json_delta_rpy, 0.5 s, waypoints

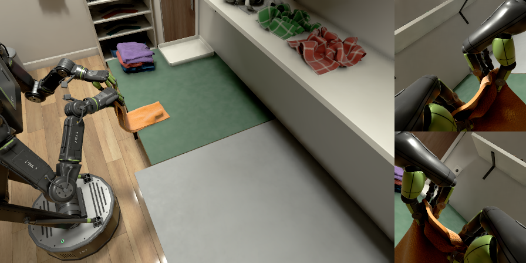R 453 -38 997, 44 25 -86, 76 41 51, 0, tips 19 31 124, 22 47 125, 5 46 125, -12 46 120, -27 49 109. L 452 40 995, 44 -26 -86, -75 42 -51, 2, tips 19 -31 125, 22 -49 125, 4 -47 126, -12 -50 120, -28 -49 110. Base. Camera 399 -972 1803, 28 59 -76, 90 -43 0

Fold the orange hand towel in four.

{"right": {"position": {"x": 77.0, "y": -0.8, "z": -4.8}, "rotation": {"roll": -6.0, "pitch": 9.8, "yaw": -1.4}, "thumb": {"thumb_x": -1.3, "thumb_y": 25.2, "thumb_z": -9.9}, "index": {"index_x": -3.2, "index_y": -13.5, "index_z": -6.4}, "middle": {"middle_x": -0.1, "middle_y": -6.0, "middle_z": -3.5}, "ring": {"ring_x": -0.6, "ring_y": 0.3, "ring_z": -0.5}, "little": {"little_x": -0.8, "little_y": 0.8, "little_z": 0.0}}, "left": {"position": {"x": 76.3, "y": 7.1, "z": -6.4}, "rotation": {"roll": 6.1, "pitch": 9.8, "yaw": 3.0}, "grip": 0.00, "thumb": {"thumb_x": -0.4, "thumb_y": -26.9, "thumb_z": -10.8}, "index": {"index_x": -3.6, "index_y": 16.1, "index_z": -7.5}, "middle": {"middle_x": 1.2, "middle_y": 8.0, "middle_z": -4.8}, "ring": {"ring_x": 0.2, "ring_y": 0.9, "ring_z": -0.6}, "little": {"little_x": 0.4, "little_y": -0.6, "little_z": 0.0}}, "base": {"forward": -0.1, "left": 0.0, "turn_left": 0.0}}
